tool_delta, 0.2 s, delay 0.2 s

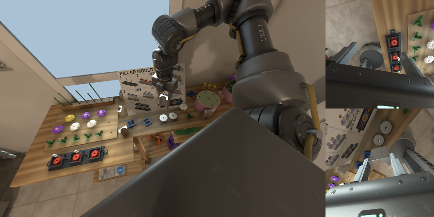R 8 417 376, 0 100 0, 86 0 -52, 50. L -606 448 41, 0 100 0, 24 0 97, 110. Base. Head -34 54. Camera 651, 0 81 59, 100 0 0

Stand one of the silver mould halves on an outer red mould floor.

R500500499500500500486 L500500500 B500500519
